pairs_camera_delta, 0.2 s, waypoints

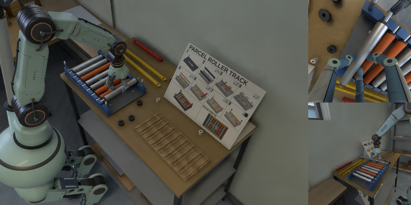R -162 -71 1441, 0 67 74, -66 -55 50, 34, tips 0 -21 150, 23 14 146, -23 14 145. Base. Camera 1108, 0 -66 -75

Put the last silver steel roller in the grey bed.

position x=+0 y=+5 z=+6 rotation rx=+0.3 ry=+0.0 rz=+0.0 grip=-15 thumb thumb_x=+0 thumb_y=+19 thumb_z=-8 index index_x=-5 index_y=-14 index_z=-4 middle middle_x=+3 middle_y=-12 middle_z=-3
